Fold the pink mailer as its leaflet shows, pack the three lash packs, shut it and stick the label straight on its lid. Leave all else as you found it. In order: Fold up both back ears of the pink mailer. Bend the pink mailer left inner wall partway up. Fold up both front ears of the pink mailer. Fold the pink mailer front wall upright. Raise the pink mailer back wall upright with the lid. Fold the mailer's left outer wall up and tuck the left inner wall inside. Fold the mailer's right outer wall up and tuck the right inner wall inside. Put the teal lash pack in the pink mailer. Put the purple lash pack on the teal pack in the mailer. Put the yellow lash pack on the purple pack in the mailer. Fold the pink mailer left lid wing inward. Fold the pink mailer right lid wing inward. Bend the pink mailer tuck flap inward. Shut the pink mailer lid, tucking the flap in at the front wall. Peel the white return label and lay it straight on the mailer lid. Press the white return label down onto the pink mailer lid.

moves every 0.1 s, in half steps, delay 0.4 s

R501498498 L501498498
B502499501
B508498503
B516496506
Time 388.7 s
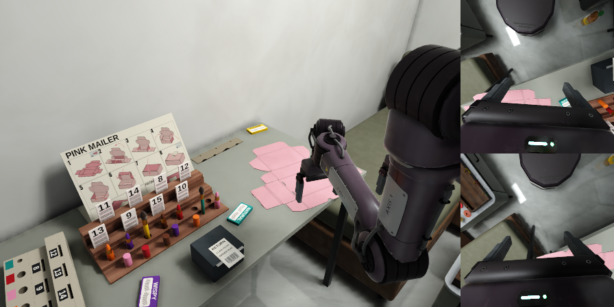C533 R627664449500600500404500473110e671610369 L560655430500600499404500473110e567610341

B524494509
B531492512
B537491514
B542489517
B546488518
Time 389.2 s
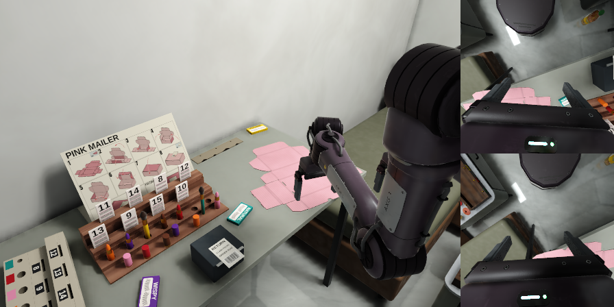C533 R625664454500600500404500471110e670610377 L558655435500600500404500471110e566610347

B549488519
B552488520
B553487521
B552487521
B551488520
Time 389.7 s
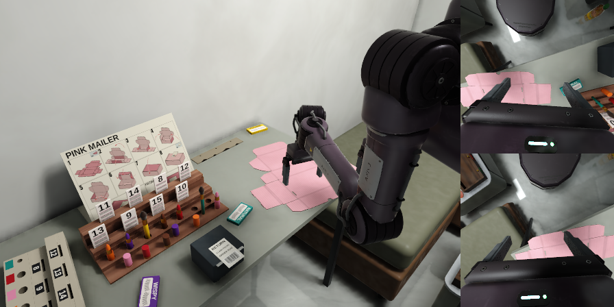C533 R616664479500600500406500465110e667610404 L551655456500600499406500465110e565610367

B549488519
B545489518
B540490516
B534491513
B528492511
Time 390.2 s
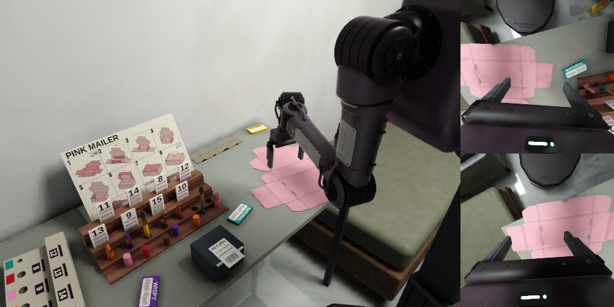C533 R604664508500600500409500458110e660610436 L540655479500600499409500458110e561610392

B521495508
B513497505
R500498496
hold
hold
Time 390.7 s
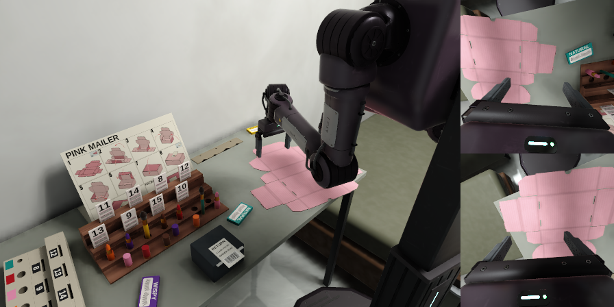C533 R595664524500600500411500454110e655610454 L533655493500600499411500454110e559610405

hold
hold
hold
hold
hold
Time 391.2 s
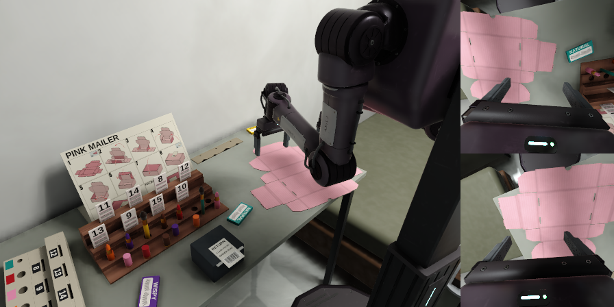C533 R595664525500600500411500453110e654610457 L533655493500600500412500453110e558610408

hold
hold
E501501
E515513
E538533
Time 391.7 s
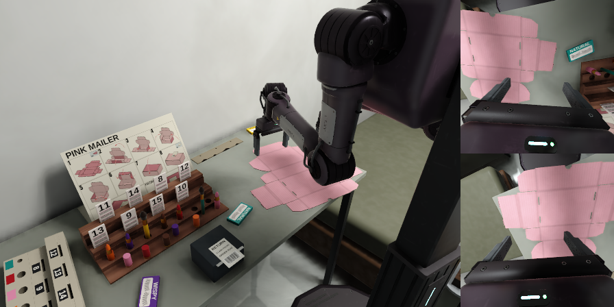C533 R594664526500600500411500453110e654610458 L532655494500600499412500453110e558610408

E559551
E561554
E544538
hold
hold
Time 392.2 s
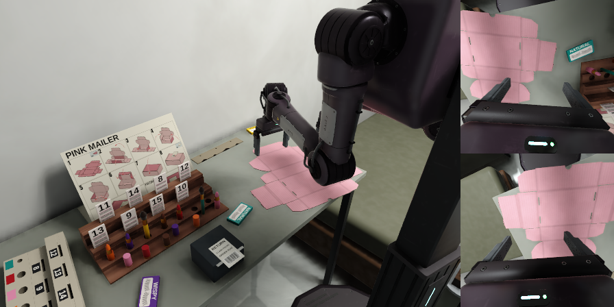C533 R594664526500600500411500453110e654610458 L532655494500600499412500453110e558610408

hold
hold
hold
hold
hold
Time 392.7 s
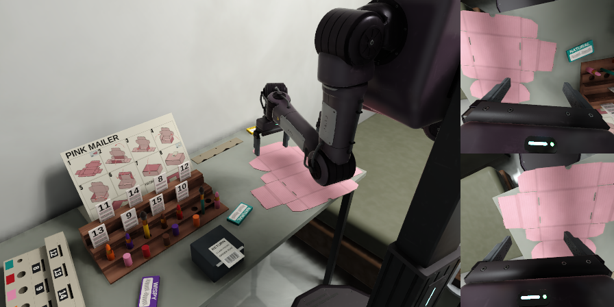C533 R594664526500600500411500453110e654610458 L532655494500600499412500453110e558610408

R494496503503494500500
R477488517511480503500
R456476533520460506500
R434464541528438506500
R413452546538416504500
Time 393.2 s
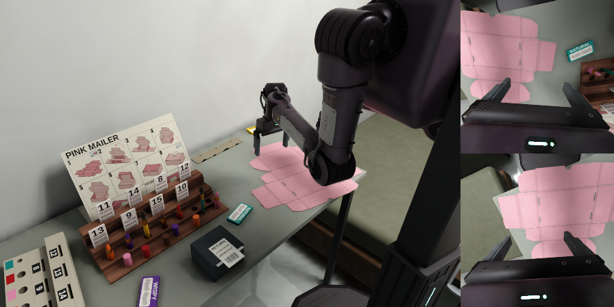C533 R594664526500600501412500452110e654610458 L532655494500600499412500453110e558610408

R396446537545400503500
R390446520548386500500e510482586
R398454498547374493500e512474593
R419472474544366484500e515464596
R452496455538364476500e516456595
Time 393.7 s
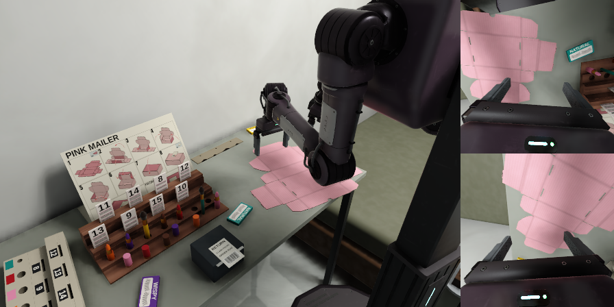C533 R577656536490597523450515415110e655610468 L532655494500600499412500453110e558610408

R494522446530366467500e519448592
R539540449522374460500e520444585
R583550459514386455500e523440576
R616550471504398450500e523440565
R634542487495416451500e520442554
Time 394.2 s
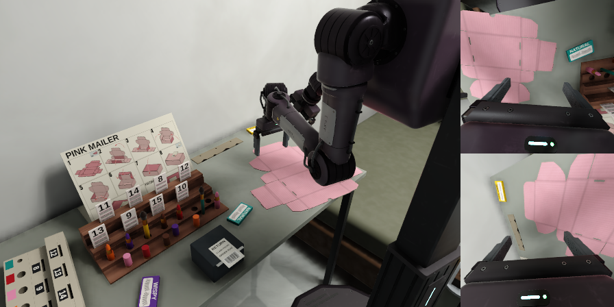C533 R556649532465588531562547437110e659601493 L532655494500600499412500453110e558610408

R637530495491432455500e519448544
R624516499490448459500e514456534
R600506501490464468500e510466524
R566502501493480479500e504478516
R533500498496490490500
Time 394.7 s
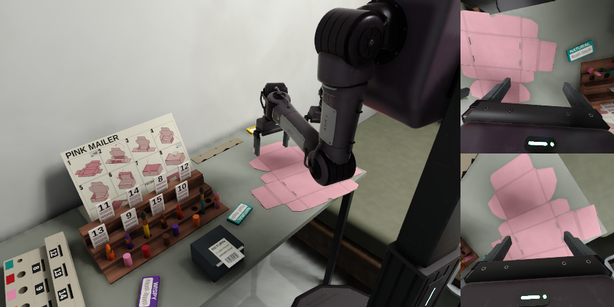C533 R586662525489599508596509528110e668583515 L533655494500600499412500453110e558610408

hold
hold
hold
hold
hold
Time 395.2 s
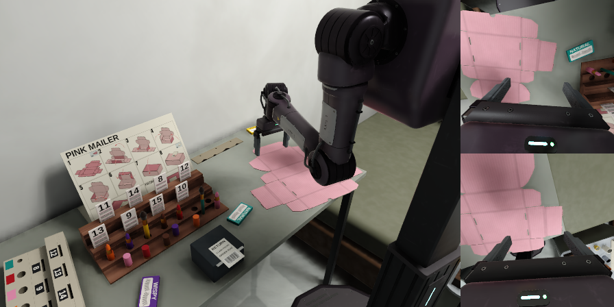C533 R602663525504600502589495546110e670578518 L533655494500600499412500453110e558610408

hold
R500498494
hold
hold
R500498497
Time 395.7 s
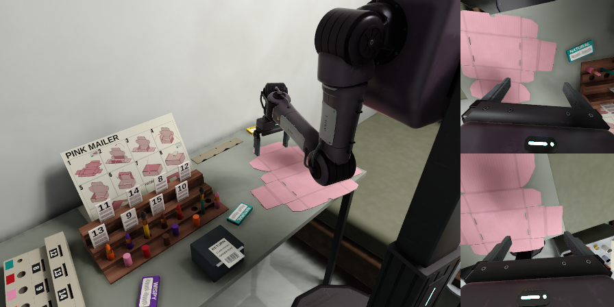C533 R602663525504600502589495546110e670578518 L533655494500600499412500453110e558610408

hold
hold
L501496504501504501500
L504490524507514504500
L510480547514528508500
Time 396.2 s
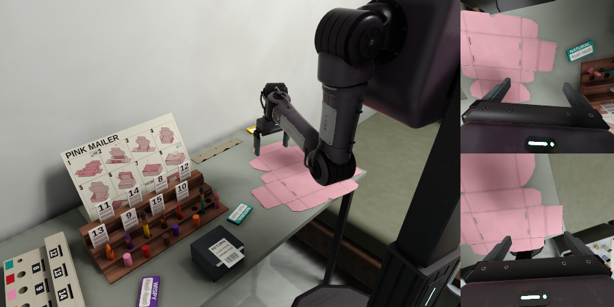C533 R601663525504600502589495545110e670578518 L533655494500600499412500453110e558610408

L519470569521544513500
L529460588526558517500
L543450602528572522500
L560446604531584525500
L577446599533594530500
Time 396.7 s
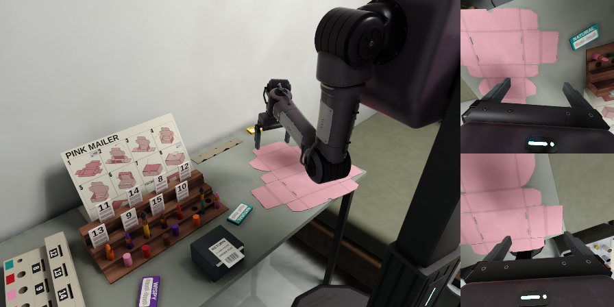C533 R601663525504600502589495546110e670578518 L535651504495599510404498472110e554610411

L591452584528602534500
R500498497 L599464562523610537500
L601484535517614540500e430464554
L592508504510616541500e422456553
L568532474502612541500e428452547
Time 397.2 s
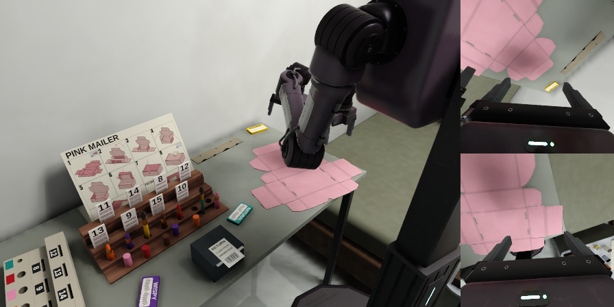C533 R601663525504600502589495546110e670578518 L552638531492590543417470547110e539607423

L539552449492608540500e434450541
L507566428483600540500e438444537
L476570414476590535500e442442533
L446566407470580533500e446442529
L425558406466568528500e455446523
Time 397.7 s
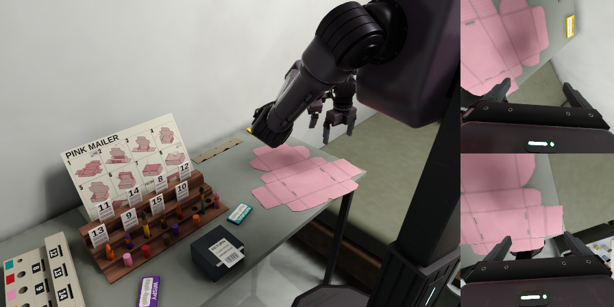C533 R601663525504600502589495546110e670578518 L573643531508588547513452587110e520595436

L418546410466556526500e462450519
L418532418469544520500e469456514
L425520431473532516500e476464510
L437510447477522511500e483472509
L459506462484514507500e492480509
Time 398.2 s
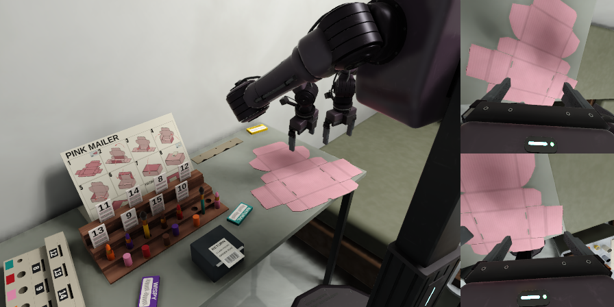C533 R601663525504600502589495546110e670578518 L558660508504599516578487561110e506581442

L477502480490506504500
hold
L501498499
hold
hold
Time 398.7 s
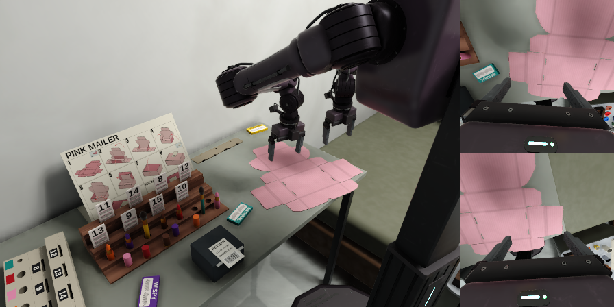C533 R601663525504600502589495546110e670578518 L543663496496600498589505546110e501574443

hold
hold
L501498496
hold
hold
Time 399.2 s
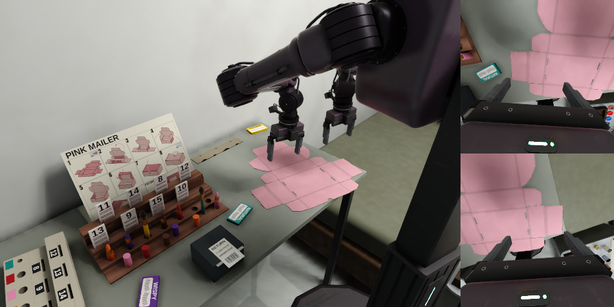C533 R601663525504600502589495546110e670578518 L544663496495600497589505546110e502574443

L500498497
R500506497e496508501 L500504497e500506500
R500520497e496522501 L500518497e500520500
R501534499e494536500 L500536497e501534501
R501546499e494542500 L500546497e501542501
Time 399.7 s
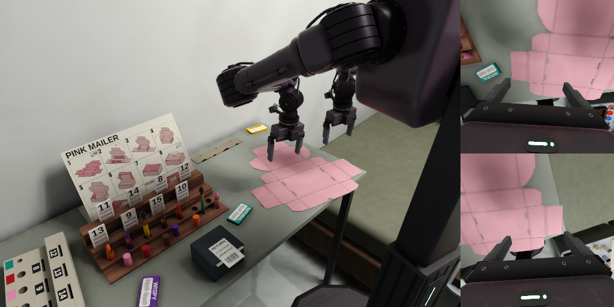C533 R601663525504600502589495546110e670578518 L544663495495600497589505546110e501574443

R501548499e494544500 L501548499e501544501
R500542497e494544500 L501544499e501542501
R500538497e494542500 L500538497e501540501
R501538499e496540501 L500538497e501540501
R501538499e496540501 L500538497e501540501
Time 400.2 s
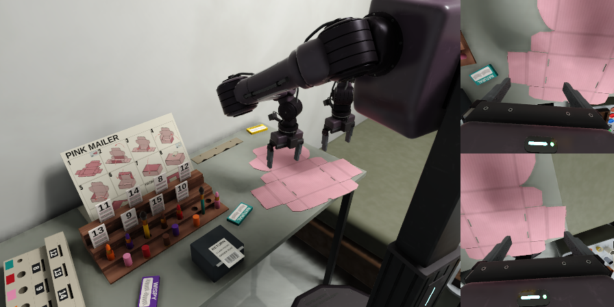C533 R601672525505600502589495546110e670585518 L544672495495600497589505546110e502581443

R501530499e496538501 L500532497e499538501
R500516497e496528504 L500516500e497526503
L500502500
hold
hold
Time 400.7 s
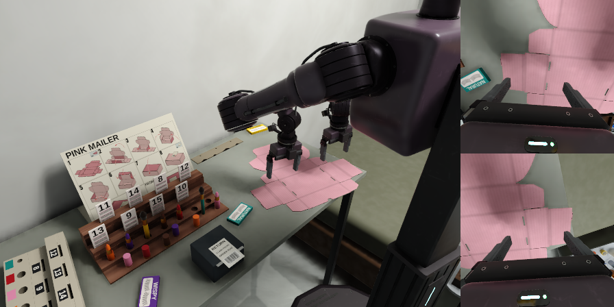C533 R601683525505600502589495546110e670596518 L544683495495600497589505546110e502592443

hold
R500502500500500500460 L500502497500500500460
R500510500500500500460 L500510497500500500460
R500518497500500500460e492498503 L500518497500502500460e501496504
R500520497e490496504 L501522499e501494507
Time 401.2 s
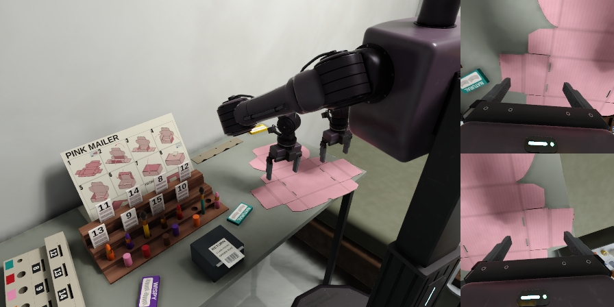C533 R601684525504600502589495545110e670599518 L544684495495600497589505546110e501595443

R500520500e490496504 L500522500503500500460e501496507
R500522497501500499460 L500522497501500501460
R500522497501500499460 L499520496500500500460
R500520497500500500460 L500522497501500499460
R501520499501500501460 L500522497500500500462
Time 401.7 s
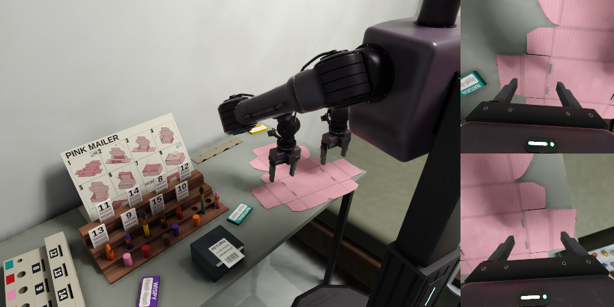C533 R601689525505600502589495545083e669599519 L544689495495600498589505545067e502595444

R501522499501500501460 L501522499500500500500
R501522499 L501522499
R500522497 L500522497
R499520496 L499520499
R500522497 L500522497
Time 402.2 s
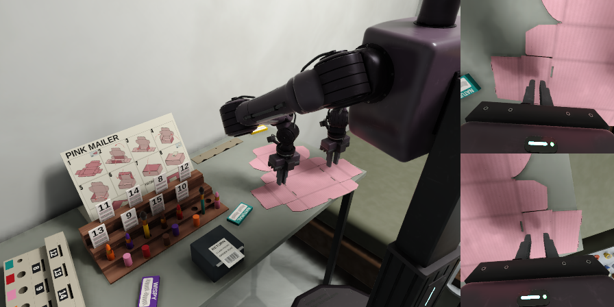C533 R601695525505600503589494545011e668601518 L543695495495600498589505545000e503597444

R500522500 L499522499
R490512504500502500500 L490514504
R477508509 L477508511
R466508514 L468508519500502500500
R456508519 L456510524
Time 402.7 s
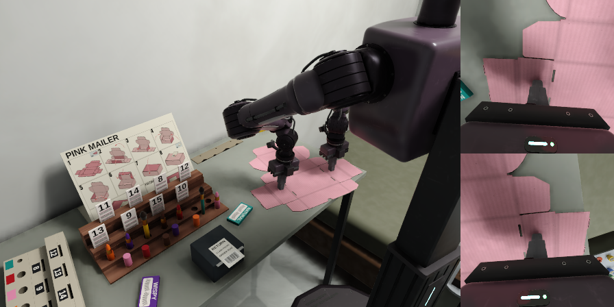C533 R601701525505600503589494545000e667602516 L543701495495600498589505545000e505599444

R446508526 L454510524
R461510520500502500500 L451510524
R453508522 L456510521501500504500
R455508523 L456506522
R475488514 L459490516
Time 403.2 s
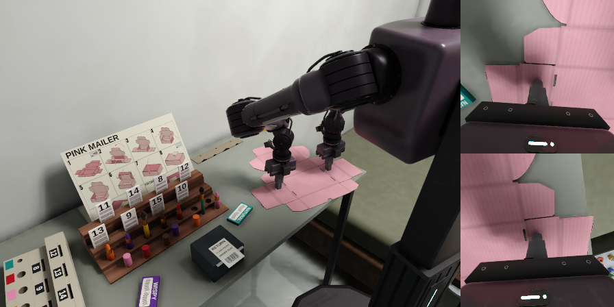C533 R597701526506600502589494545000e661603517 L541701497497600497590504543000e505598445

R477470517 L473470510
R499458524 L476458513
R513454538 L468454516
R520458554 L456458521
R519462566 L445462530500500500500
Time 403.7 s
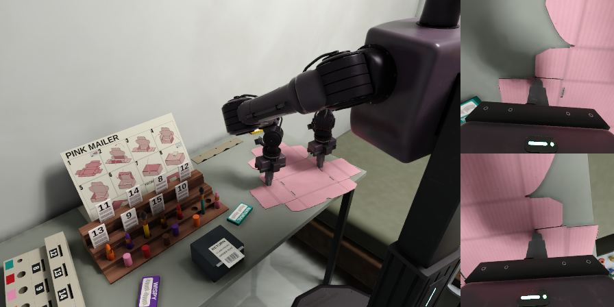C533 R589698531506600502590494544000e654602518 L530698502496600498590505543000e502595445

R516466572 L439466536
R512470568 L441470534
R506480540 L465482519
hold
L501496496
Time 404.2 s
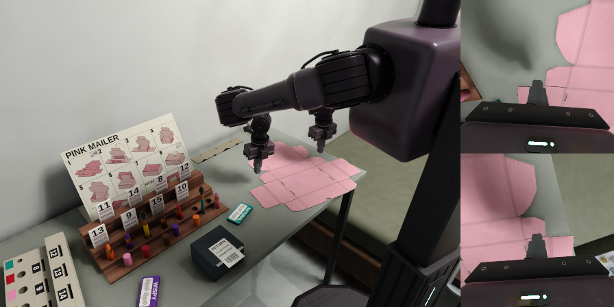C533 R593688547505600502590494544000e656596523 L517688510495600498590505543000e499589447

R503498497
hold
hold
hold
L501500499
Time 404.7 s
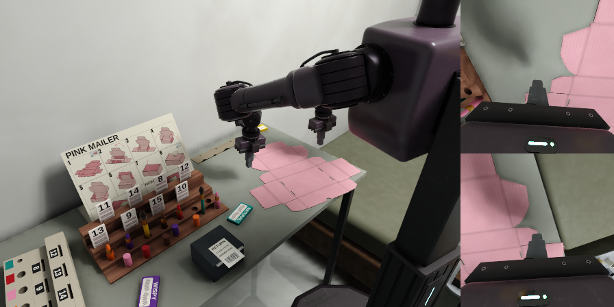C533 R594685552505600502590494544000e656594524 L512685512495600498590505543000e499587448

R503500497 L501500499
hold
hold
hold
R521504465 L520506463
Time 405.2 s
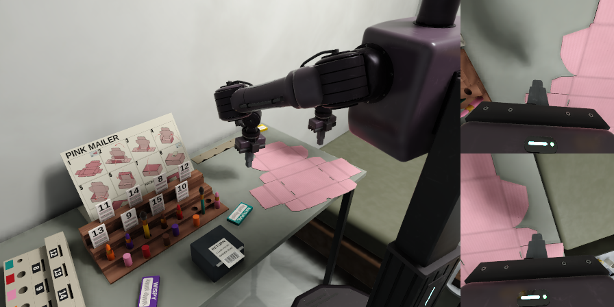C533 R594685552505600502590494544000e655594524 L512686513495600498590505543000e499587448

R542510432 L538512428
R553514418 L545512412500498500500
R552512416 L545510412
R550514418500498500500 L543514416
R549516422 L542516418
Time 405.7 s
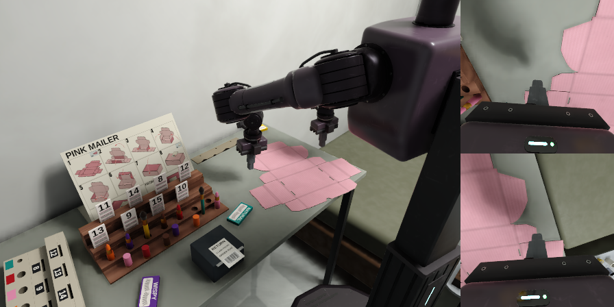C533 R598687546505600502590494544000e662595522 L516687505495600498590505543000e496588442

R549516422 L542516418
R548514421 L543514416500498500500e490506465
R548514423 L543516419
R543520430500498500500 L539520426
R529532453 L525530452
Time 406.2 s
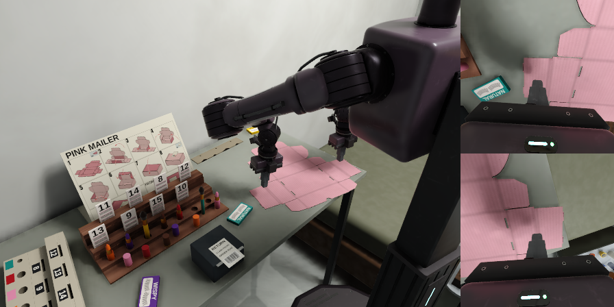C533 R612691524505600503589494545000e678597516 L528691482496600498590505544000e491592429

R514540477 L511540477
R503536494 L504538493
R497526500 L499526501
R490512501 L492512506
R484502504 L484504507
